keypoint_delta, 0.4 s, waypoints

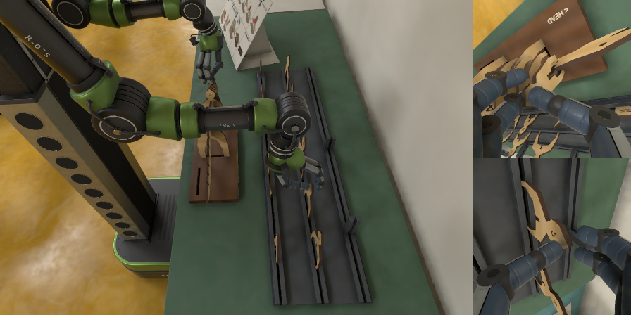R 134 685 405, 50 85 -15, 87 -49 9, 12, tips 0 1 141, 12 32 147, -12 29 147. L -121 650 821, -4 89 -45, 57 39 72, 0, tips 0 -13 132, 12 -32 147, -12 -22 151. Base. Camera 810, -5 80 59, 100 7 0

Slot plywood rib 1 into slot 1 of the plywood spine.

R500510501497501499504497500t500500500i500500500m500500501 L500513500t500496497i500500500m500511497 B500500500
